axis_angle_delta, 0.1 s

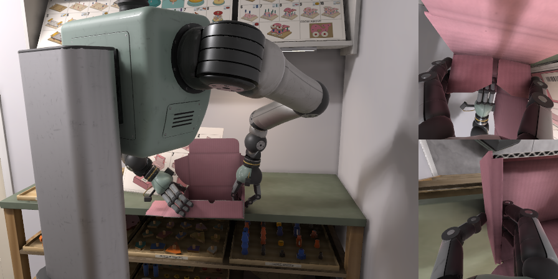R 532 35 26, -5 17 -98, -53 83 17, 3, tips 0 -10 142, 23 12 144, 0 11 146, -23 11 145. L 404 196 39, 47 -61 -64, 79 61 -1, 126, tips 0 84 141, 23 -67 147, 0 -68 146, -23 -70 146. Base. Camera -431 -592 508, 76 62 -21, 63 -78 -2

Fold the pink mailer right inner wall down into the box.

right position: -0.1 0.2 -0.2; rotation: 0.61 -0.17 0.77 0.7; gripper: 0.0; thumb: 0.0 1.9 -1.0; index: 0.0 -0.9 -0.4; middle: 0.0 -1.4 -0.6; ring: 0.0 -1.4 -0.6
left position: 0.1 0.2 0.1; rotation: -0.21 -0.21 -0.96 0.3; thumb: 0.0 0.1 0.0; index: 0.0 -0.1 0.0; middle: 0.0 -0.1 0.0; ring: 0.0 -0.1 0.0
base: 0.0 0.0 0.0
